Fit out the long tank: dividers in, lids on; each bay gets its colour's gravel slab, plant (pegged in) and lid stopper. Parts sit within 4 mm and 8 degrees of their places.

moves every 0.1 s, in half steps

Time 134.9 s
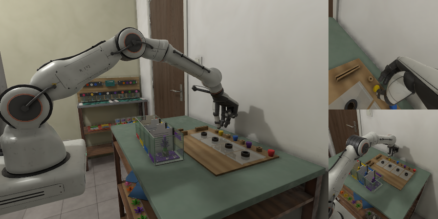C511 R576576486500600500576501565025t521543677i534589678m509590678r486557594l470555585e470479411

R497538497
R499532499
R499518499
hold
hold
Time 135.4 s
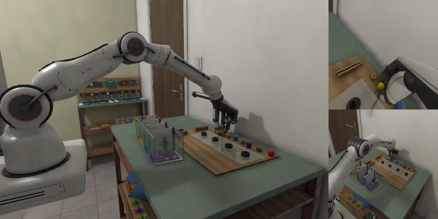C511 R576583486499600500576501565025t522543677i534590678m509590678r486557594l470555585e471481411

hold
Rt500503500i500497500m500497500
Rt500505500i500495500m500495500
Rt500505500i500495500m500495500
Rt500505500i500495500m500495500
Rt500499500i500499500m500494500
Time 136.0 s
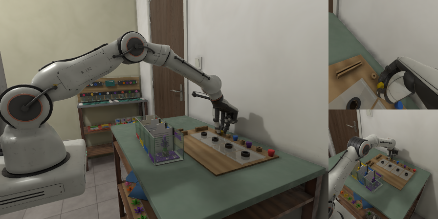C511 R576583486500600500576501565018t522547677i534586678m509585678r486557594l470555585e471481411

Rt500506498i499496499m500497499r500500499
Rt502520494i498491497m499492496r500500496l500501497
Rt502526491i498489496m499491495l501501496
Rt502524492r500500496
Rt502523492i498487496m500490495r500500496l501501496
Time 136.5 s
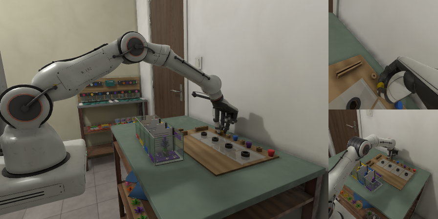C511 R576583486500600500576501565013t522550676i534585678m508583678r486557590l470556581e471481411

Rm500489495r500500496
Rr500501496l501501497
Rr500501496l500501497
R499494499
R494474498501498499500r499501496l500501497
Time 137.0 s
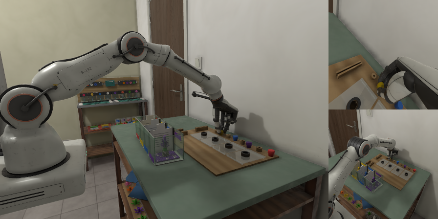C511 R576583486499600500576501565013t522549676i534584678m509583678r486558584l470558576e471481411

R486452495504494498500
R470452492510486495500t502524492i497486495r499501497l500501497
R457472488512478492500t502528490i497485494m499488494r500502498
R451486486512474492500t503531488i497483493m499486493r500502498
R454488486512474492500t503532487
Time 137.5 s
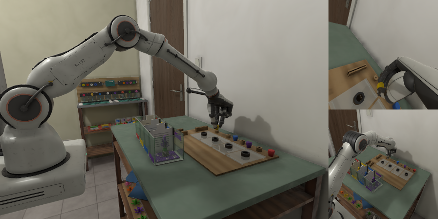C511 R568574485505600508565491575012t521550676i534584678m508582677r486560580l469559573e465469406

R454490486514474494500i496483494r500501499
R451494486515474492500t504531488
R450498487515474492500
R448500486515472492500i496481493m500486493
R458504487512476495500
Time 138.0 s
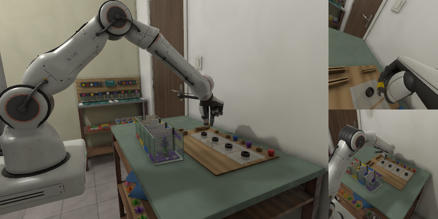C511 R555573482511597522544476586012t521551676i534585678m508582677r486561580l469559572e461461400

R470514492508484497500
R483518495506490500500
R491512498t503528489i497482493m500487494r499501499
Rt502521493i497485495m500490496l500500499
hold
